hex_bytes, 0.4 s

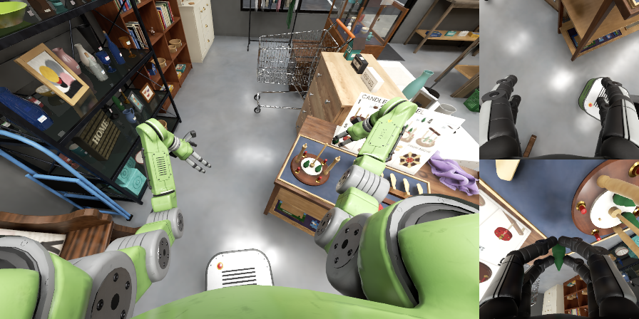R 487 584 514, -15 94 31, -90 0 -43, 0, tips 18 -10 144, 18 6 144, -18 13 146, -18 -15 146. L -194 612 437, 39 89 23, 56 -3 -83, 126, tips 18 74 147, 18 -74 147, -18 -74 147, -18 74 147. Base. Camera 740, 0 82 57, 100 0 0

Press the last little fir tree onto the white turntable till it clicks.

7AE8EA77F6C9803493FFF8009437468006336D080064A6D08009B96DD800800800800800800000800800800800800800800800800800800800800800800
